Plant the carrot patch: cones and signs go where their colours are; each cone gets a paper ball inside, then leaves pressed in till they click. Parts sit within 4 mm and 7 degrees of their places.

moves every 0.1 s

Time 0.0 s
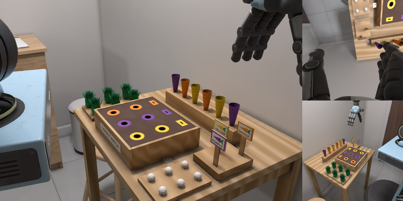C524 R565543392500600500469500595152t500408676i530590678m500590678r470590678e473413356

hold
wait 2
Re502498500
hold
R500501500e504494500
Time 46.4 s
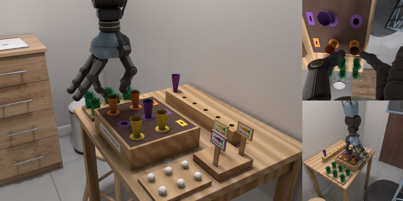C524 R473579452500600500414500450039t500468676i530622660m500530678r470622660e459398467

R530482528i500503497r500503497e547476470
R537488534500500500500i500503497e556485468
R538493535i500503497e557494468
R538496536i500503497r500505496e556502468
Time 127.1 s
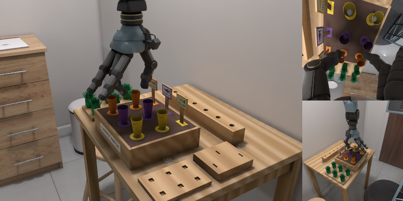C524 R486575445500600500425500433058t500459676i530622659m500540678r470622659e450399470

R461506539500486500500
R461507538500486500500
R460509538500486501500
R461510538500486501500
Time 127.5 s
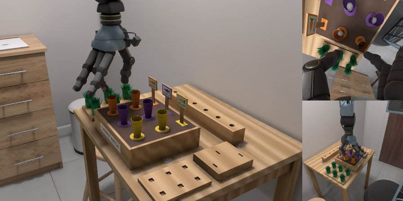C524 R470578461500600499440500420062t500456676i530622659m500542678r470622659e438399472

R462511538501486500500e476506504
R462513537501487500500e476508505
R461515536500488500500e484511505
R464517534500489501500
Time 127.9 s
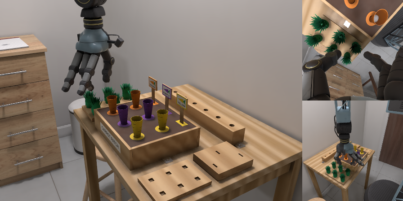C524 R455583476500600499456500410062t500456676i530622659m500542678r470622659e430401473

R469519531500491501500
R476518523501494500500
R484515516501496500500
R493508508
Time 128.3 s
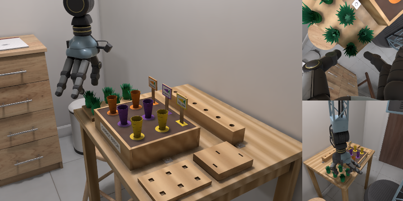C524 R444590486500600500465500406062t500456676i530622659m500542678r470622659e426408476

hold
R500499501500500500500
hold
hold
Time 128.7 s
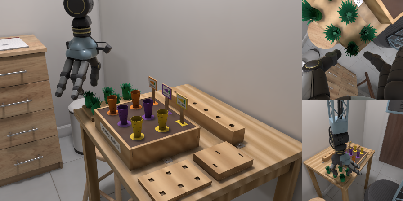C524 R444591486500600500465500406062t500456676i530622659m500542678r470622659e424409476

hold
R501510500e495511504
R501520500t500501500i500502498m500499500r500503497e487522507
R501523500i500503497r500504496e489524507
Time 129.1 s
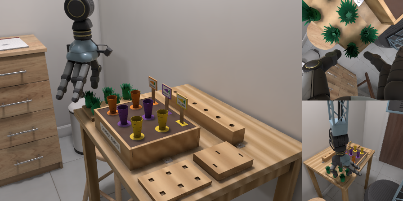C524 R444595486500600499465499406062t500456676i530622659m500542678r470622660e422413478

R501517501t500502500i500502498m500498500r500503497e496518505
R501511500m500498500r500503497
R500507500t500503499i500500499m500496499r500500499
R500506501t500503500i500503497m500497500r500503497
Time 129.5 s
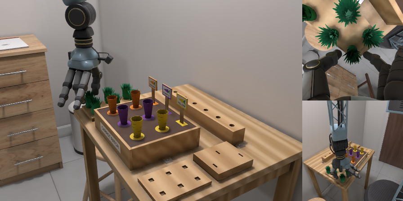C524 R444600487500600500465500406059t500458676i530621661m500540678r470620661e421419479

R500506500t500502500
R500505499t500503500i500503497m500497500r500503497
R500505499i500505495m500498500r500505495
R500505500t500505500m500495500
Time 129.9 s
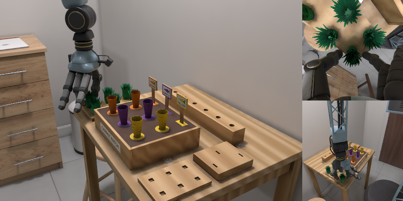C524 R444603487500600500465500406053t500461676i530619662m500536678r470618663e421421480

R500506500t500505500
R500506500t500505500m500495500
R500506500t500502500i500506495m500498500
R500504500t500503499i500503497m500496499r500503497
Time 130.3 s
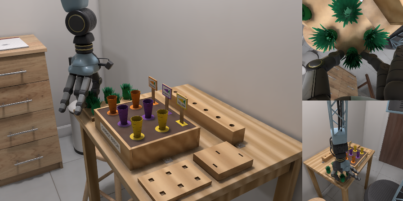C524 R444605487500600500465500406043t500465676i530619662m500532678r470619662e421423480

R500503500t500503500i500505495m500498500r500506495
R500501500t500505500m500496500
Rm500496501
Rt500504500
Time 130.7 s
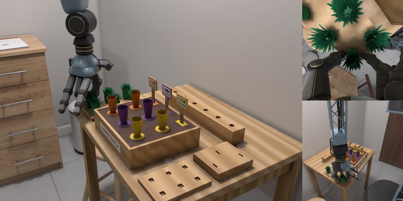C524 R444606487500600500465500406036t500469676i530624657m500528678r470623658e421424481

Rt500505500m500496500
Rm500495500
Rt500504500m500495500
Rt500501500m500498500
R500494500t500502499i500497503m500496498r500498501
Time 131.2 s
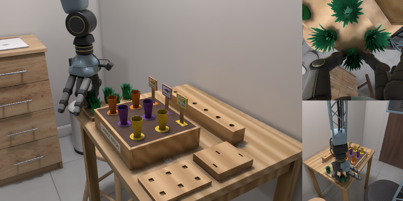C524 R444606487500600500465500406029t500473676i530624657m500525679r470624657e421424480

R500484500i500496504r500496503
R501470499t500503499i500495504m500495498r500496504
R502457497i500493506m500496499r500493506
R504448495i500493506r500493505
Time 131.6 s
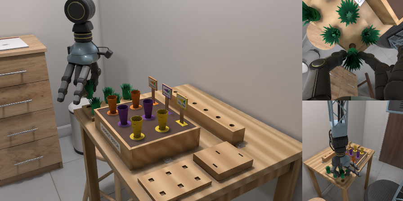C524 R445592486500600500465500406028t500473676i530618662m500524678r470618662e422413478

R506445491i500494504r500496503e491448481
R510446485r500498502e492452480
R515450478i500499500r500498501e498454479
R521459470i500500501e514460480
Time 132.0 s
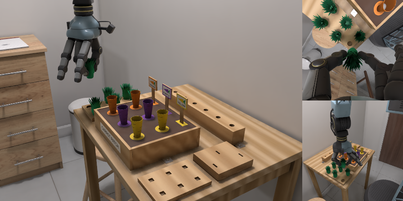C524 R449571480500600500465500406027t500473676i530614665m500524678r470614666e421393470

R527472462r500500499e531470483
R530487459i500499501r500500499e527486491
R529500460i500502498e511504502
R526510461e498518511
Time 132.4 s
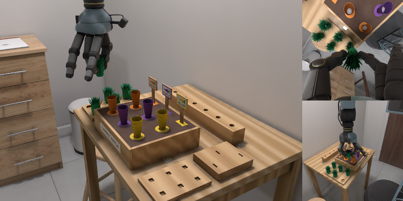C524 R461567464500600500465500406027t500473676i530611668m500524678r470613665e430386466

R526516462
R527519464
R522517471
R514513481
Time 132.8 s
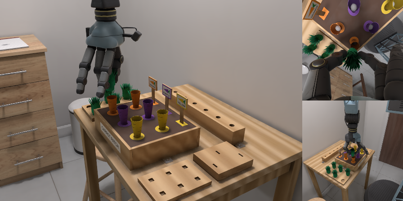C524 R470574451500600500465500406027t500473675i530611668m500523678r470613665e430398472

R506507490
hold
hold
hold
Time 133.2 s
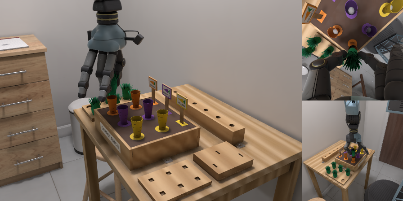C524 R471575450500600500465500406027t500474675i530611668m500523678r470613665e430401473

R499509499
R499517499501499500500
R500519499
R501513501i500505496m500498500r500500501
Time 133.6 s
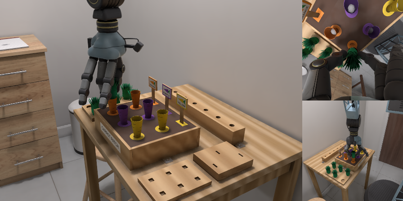C524 R471581450500600500466500406026t500474675i530611668m500523678r470613665e428407476

R501507500t500501500i500502499m500499500r500500501
R501503500t500499500i500501500m500501500r500499500
R500501500r500499500
Rt500498500m500501500
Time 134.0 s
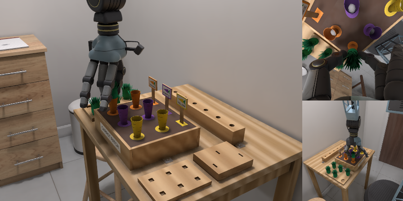C524 R471582450500600500466500406028t500473676i530611668m500524678r470612666e428409477

Rt500498500m500501500
R500500499t500496500m500503500
Rt500494500i500505496m500507500r500505497
Ri500508494m500507500r500507495
Rt500496500i500510492r500508495
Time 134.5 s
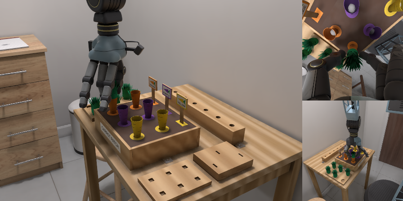C524 R471582450500600500466500406039t500468676i530612667m500530678r470616664e428410477

Rr500507495
Ri500508493r500506496
R500497500t500497500i500505496m500503500
R500493500t500499500i500505496m500501500r500502498
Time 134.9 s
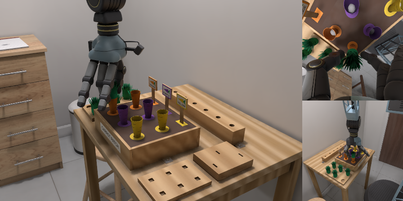C524 R471582450500600500466500406044t500466676i530620661m500532678r470624658e428409477

R500491500t500496500i500505496m500504500r500501499
R500491500t500499500m500501500
R500492500t500496500m500504500
R500493500t500498500m500501500
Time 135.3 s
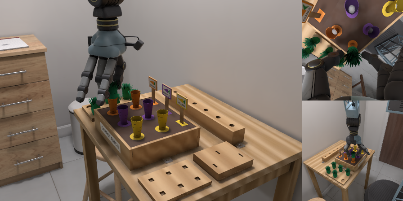C524 R471579450500600500466500406049t500463676i530624658m500535678r470624657e429405475

R500493500t500496500m500503500
R500492500t500498500m500501500
R500488499t500496500m500504500
R500483499t500499500m500501500
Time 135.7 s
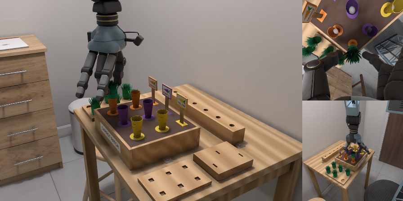C524 R471575450500600500466500406054t500460676i530625657m500537678r470625657e429401474

R494478507t500497500m500504500
R485477519t500496500
R475485530m500503500
R470499537e495486493
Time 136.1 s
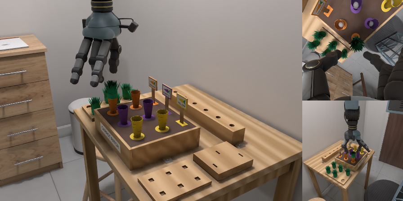C524 R466567456500600501466501406061t500457676i530625657m500541678r470625657e429389468

R469517537t500499500e492507504
R473532533e490526513
R480541524e486539519
R487544516500501500500e483546520
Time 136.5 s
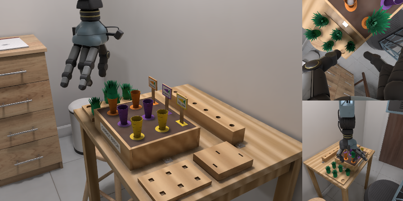C524 R455578469500600500466500406062t500456676i530625657m500541678r470625657e426397472

R493539509e483542517
R496530504e486533512
R499516502e490519507
R500506500e494509503
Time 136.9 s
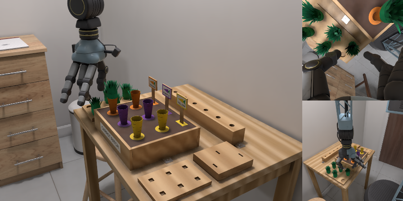C524 R453590472500600500465500406062t500456676i530625657m500541678r470625657e421410477

R500501500
hold
hold
R500510499
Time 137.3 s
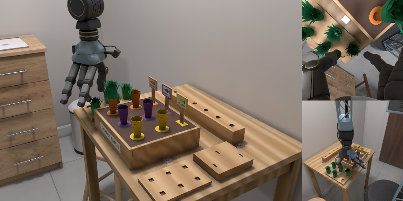C524 R453591472500600500465500406062t500456676i530625657m500541678r470625657e420411477

R500520498t500501500m500499500
R500523498t500503500i500498502m500496500r500498502
R500517499t500501500i500500499m500499500r500500499
R500511499m500499500r500500499
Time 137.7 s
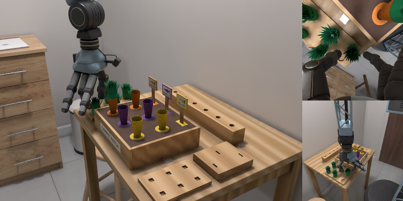C524 R453599472500600500465500406059t500457676i530624658m500539678r470624658e418420479

R500508500t500503500i500498501m500496500r500497502
R500506500t500501500i500503497m500498500r500501499
R500506500t500505500m500495500
R501505499t500505500
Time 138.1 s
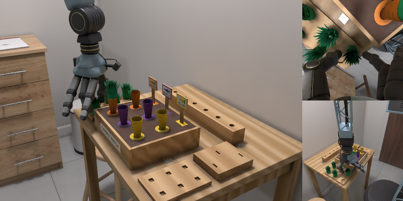C524 R453602472500600500465500406055t500459676i530620661m500537678r470623658e417423480

R500505500m500495500
R500505500t500505500
R500505500t500502499i500503497m500496499r500499501
R501506499t500503499i500501499m500496499r500498502
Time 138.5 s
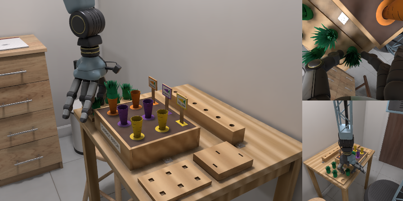C524 R453604472500600500465500406045t500464676i530621661m500532678r470624657e417425481

R500506499t500502500i500504496m500497500r500501500
R500505499t500504501m500496501
R500503500
Rt500504500m500495500
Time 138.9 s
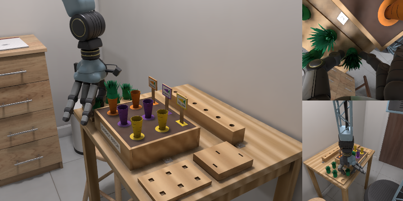C524 R453606472500600500465500406038t500467676i530619662m500528678r470625657e417428481

Rt500505500m500494500
Rt500505500m500494500
Rt500505500m500495500
Rt500501500m500499500
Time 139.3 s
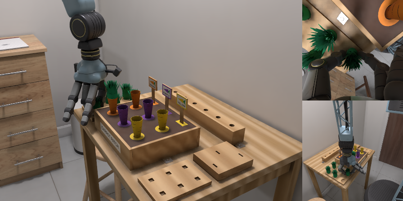C524 R453606472500600500465500406029t500471676i530619662m500524679r470625657e417428481

Rt500502499i500504497m500496498r500498502
Ri500502499r500496503
R500494500t500503499i500500499m500494498r500495504
R500484500i500498502m500495499r500496503
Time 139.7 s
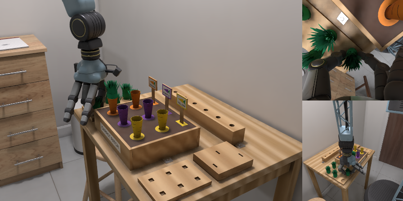C524 R453605472500600500465500406028t500471676i530621661m500523678r470621660e417427481

R501471499i500498502r500494505
R503459497r500494505
R507450495
R510447492
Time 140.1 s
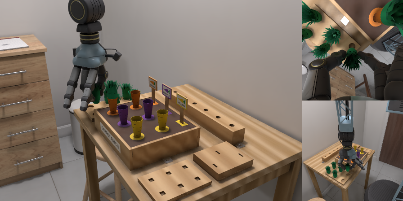C524 R454590471500600500465501406027t500471676i530618663m500522678r470615665e420411477

R515447487
R518449484e526447476
R523453481e528452475
R526457477e528457475
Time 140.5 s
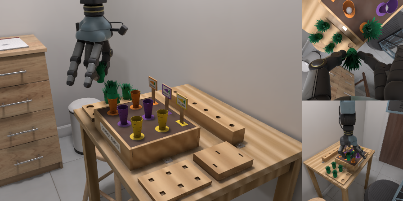C524 R461570465501600501465501406027t500472676i530618663m500522678r470614666e428390468

R531461473499500501500e528463476
R533465471e526468477
R537472469
R539477467
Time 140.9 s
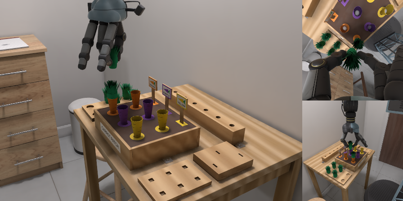C524 R474555454500600500466500406027t500472676i530618663m500521678r470614666e439376459

R541484465
R542491464
R541501464e532508498
R541510465e534518503
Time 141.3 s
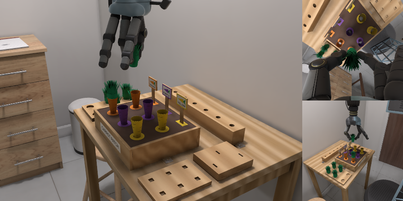C524 R490551440499600500466500406026t500472676i530618663m500521678r470614666e452374455

R539520467e536528509
R536529470e537538513
R529537475
R521542482
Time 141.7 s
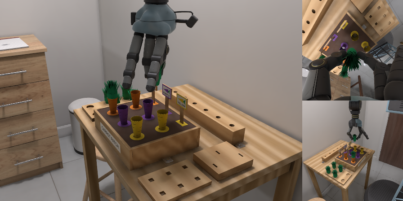C524 R505562428499600500466500406026t500472676i530618663m500521678r470614666e467389459

R513539488
R507530493
R503518497
hold
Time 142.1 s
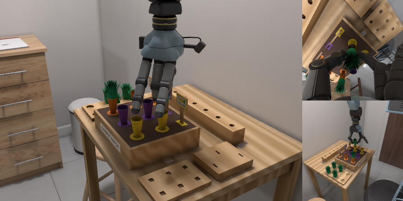C524 R509575424499600500465499406026t500472676i530618663m500521678r470614666e473403464

hold
R500499500
hold
R500501499
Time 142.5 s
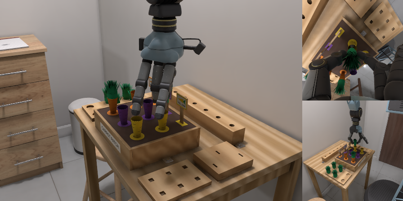C524 R509575424500600500465500406026t500472676i530618663m500521678r470614666e473404464

R500508499
R500516499
R500518499
R500514500m500498500
